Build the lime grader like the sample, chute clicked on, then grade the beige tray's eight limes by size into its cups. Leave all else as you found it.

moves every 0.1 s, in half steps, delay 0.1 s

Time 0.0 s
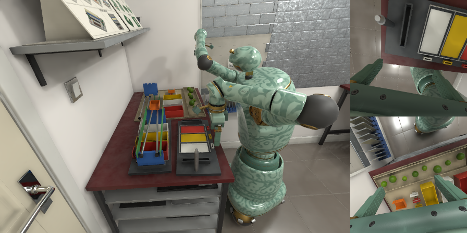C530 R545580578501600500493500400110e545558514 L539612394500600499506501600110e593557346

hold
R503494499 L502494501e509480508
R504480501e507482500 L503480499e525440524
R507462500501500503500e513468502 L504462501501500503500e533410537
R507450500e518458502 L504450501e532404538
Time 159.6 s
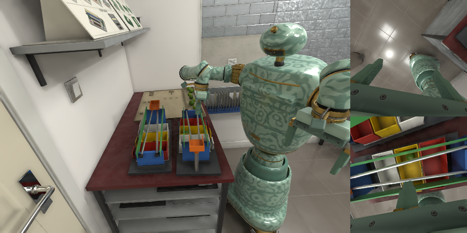C530 R528602433483598492502508600000e515568504 L591588334500600499457501590110e661514337

R522486488498500506500
R507496497
R502500501500500500500
hold
R499500504
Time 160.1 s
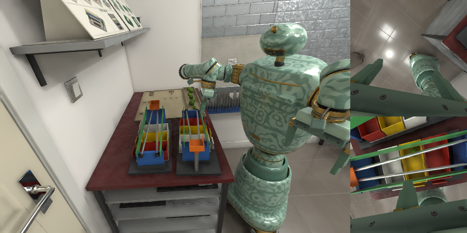C530 R530601432481598492502508600000e515567501 L591588334500600499457501590110e661514337

R490504525501500498500e502512526
R480510551502500497540
R468516580501498496540
R462522602502498494540
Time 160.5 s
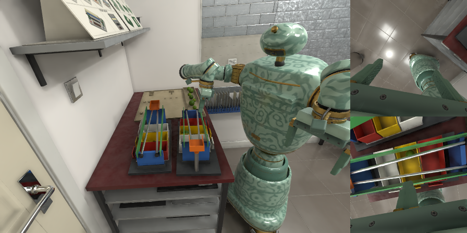C530 R527603439483598493502508600025e517570514 L591588334500600499457501590110e661514337

R464524618503498495523
R467524620503498495500
R474524620504500493500
R480524622504500493500
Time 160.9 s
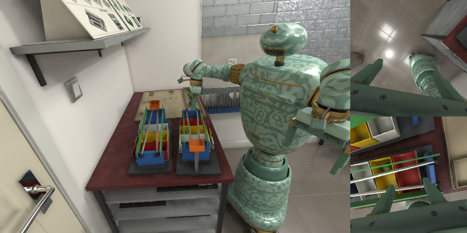C530 R519608465487599494500506600062e530573541 L591588334500600500457501590110e661514337

R487524624504498493500
R493524625504498493500
R499524623503500495500
R505524622503500495500
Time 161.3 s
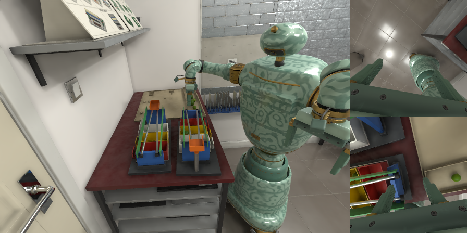C530 R516614492492600496499504600062e552571562 L591588334500600499457501590110e661514337

R511524623503498495500
R518524623504498493500e606484540
R525524621504500493500e601488529
R528524616503500495500
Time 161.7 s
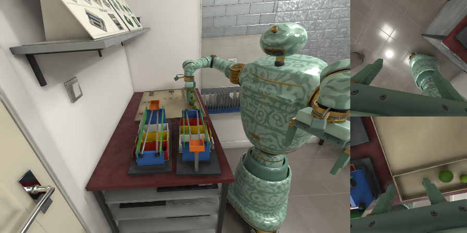C530 R519620520497600498498502600062e576567571 L591588334500600499457501590110e661514337

R530532605503498495500
R528540587
R516544552504500498500
R508544520
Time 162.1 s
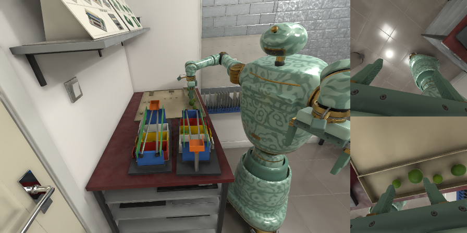C530 R525627541500600500498500600062e590565573 L591588334500600499457501590110e661514337

R502528504
R500508500
hold
hold
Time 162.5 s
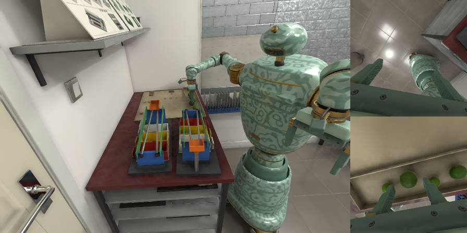C530 R526632542501600501498499600062e590565573 L591588334500600499457501590110e661514337

R500520500
R500540500e494516501
R500546500
R501538498
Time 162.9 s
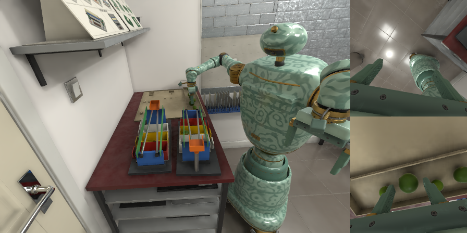C530 R525640542501600501498499600062e588567573 L591588334500600499457501590110e661514337

R501522498
hold
hold
R500498500500500500480
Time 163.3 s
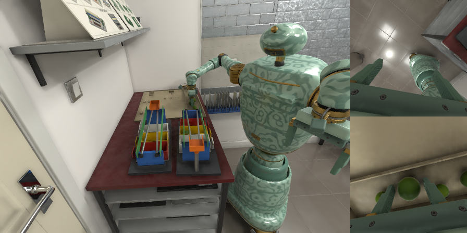C530 R525643542501600501498499600062e587568573 L591588334500600499457501590110e661514337

hold
hold
hold
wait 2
R500470500499500502497
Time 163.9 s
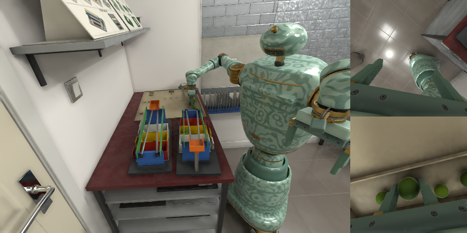C530 R525643542501600501498499600044e587568573 L591588334500600499457501590110e661514337

R501438496
R502414472498500499500
R499404441e479494498
R495424407497500498500e447510496
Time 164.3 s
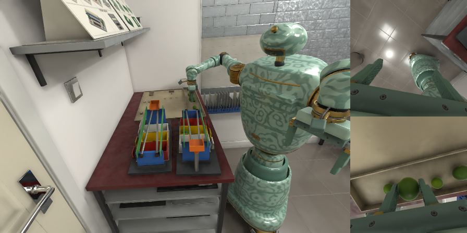C530 R525625535500600500498500600044e587565573 L591588334500600499457501590110e661514337

R495452383496502499497e417520490
R494466370496502499500
R495474369496502499500
R495476369496502499500
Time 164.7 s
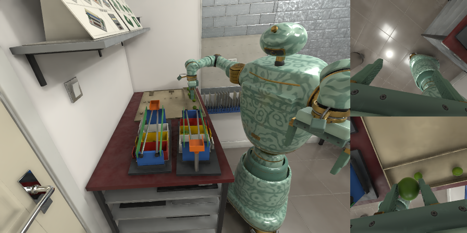C530 R524617508500600497499503600044e566569568 L591588334500600499457501590110e661514337

R493474367496500499500
R495474369493500500500
R496474367
R496474367496502499500
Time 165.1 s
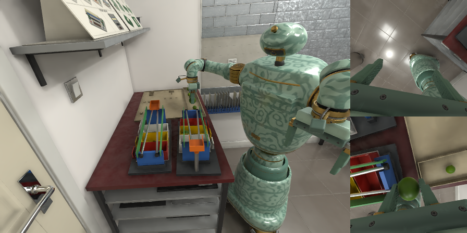C530 R523612483500600494500506600044e539573551 L591588334500600499457501590110e661514337

R496474367496502499500
R495474369494502501500
R495474369494502501500
R495474369493500500500
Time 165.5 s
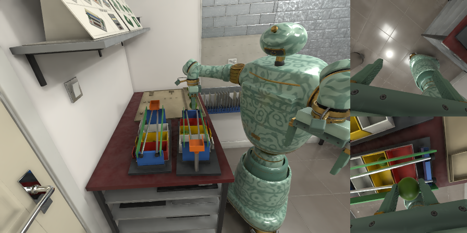C530 R521606450500600491501509600044e520573524 L591588334500600499457501590110e661514337

R493474367493500500500
R493474367494502501500
R495474369494502501500
R494474370494502501500
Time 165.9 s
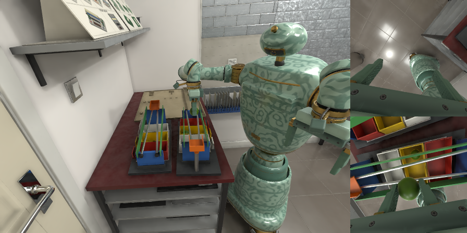C530 R520600421501599488502512599044e515569496 L591588334500600499457501590110e661514337

R492474369493502503500
R494474370
R493482377494500501496
R494514405494500501508
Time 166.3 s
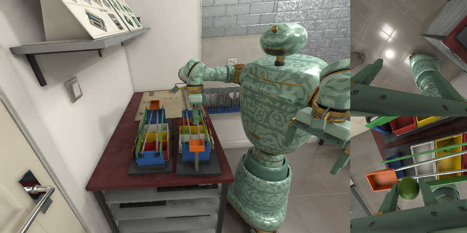C530 R519595393501599485503515599044e519563470 L591588334500600499457501590110e661513337

R495546436494502501500
R495560468
R497556491
R497534501
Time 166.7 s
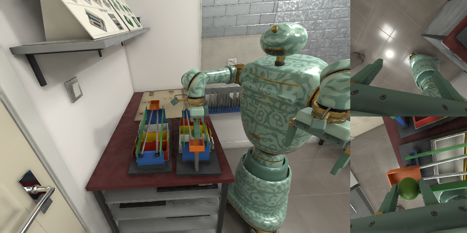C530 R518606384500599483504517599044e521570463 L591588334500600499457501590110e661514337

hold
hold
hold
R502500508500500500540
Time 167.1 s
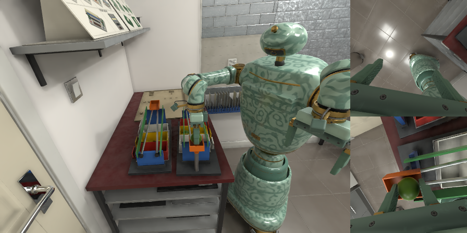C530 R518608384500599483504517598047e521571464 L591588334500600499457501590110e661514337

R502500518500500500540
R501498530500500500529
R501498537
R501500542
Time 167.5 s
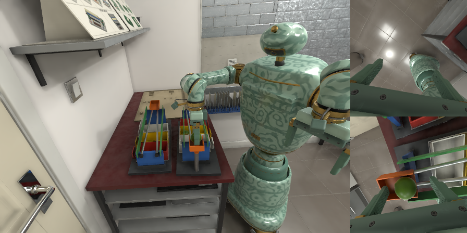C530 R518608390500599483504517598091e519572469 L591588334500600499457501590110e661514337

R501500544
R501494544
R503486546
R502466550
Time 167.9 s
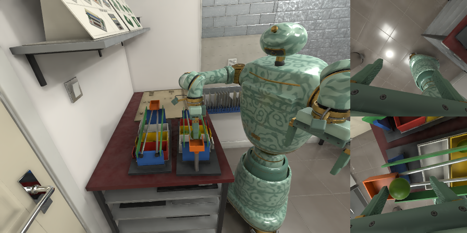C530 R518607400500598483504517598091e516572479 L591588334500600499457501590110e661514337

R505452557502500501460
R512468568502500504460
R520492581504500508460
R523502591506500509460e496504570
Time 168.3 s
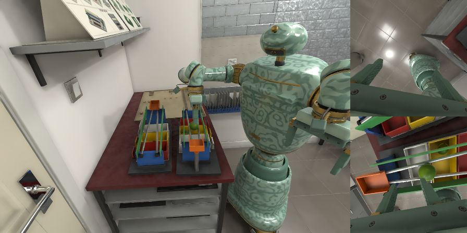C530 R521600417495599484503516599021e515568492 L591588334500600499457501590110e661514337

R524504593508500510464
R524506596507500512500
R526504597507500512500
R526504597508500510500
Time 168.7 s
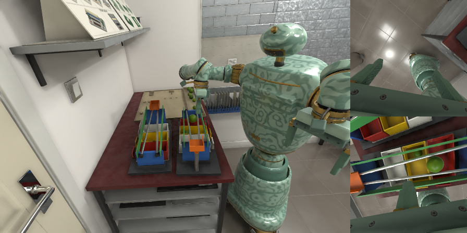C530 R526601436487598488502512599000e516569509 L591588334500600499457501590110e661514337

R523504591506500509500
R520504571504500508500
R514502551504502505500
R507502526503502502500
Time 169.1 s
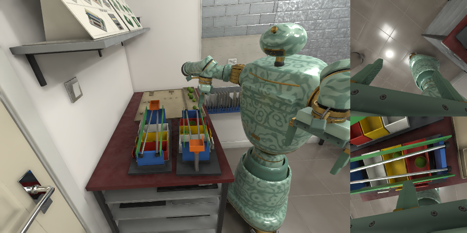C530 R530602452481598491502509600000e520568523 L591588334500600499457501590110e661514337

hold
hold
hold
R494512506500500486500
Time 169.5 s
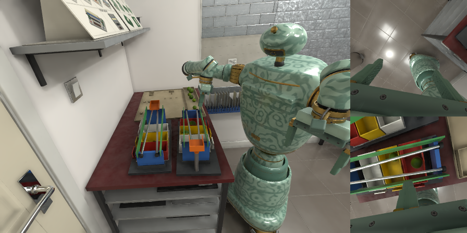C530 R530603452481598492502509600000e520568524 L591588334500600499457501590110e661514337

R484526513500500468500
R474542521499500451500
R469552525500500440500
R469552525498500438500
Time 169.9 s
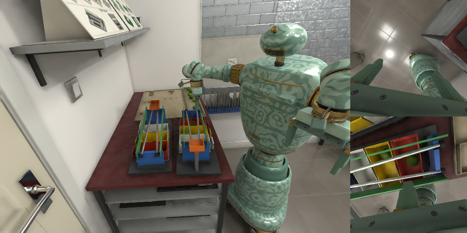C530 R524613457522597492505507600000e523576530 L591588334500600499457501590110e661514337

R473548523498500446500
R492548512500500468500
R514548500
R525550495
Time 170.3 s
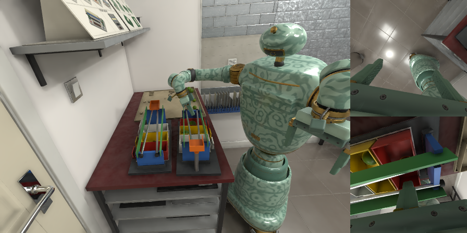C530 R523622459541591491507507600000e524582532 L591588334500600499457501590110e661514337

R525550495
R524550497500500500500
R522548496
R514528497
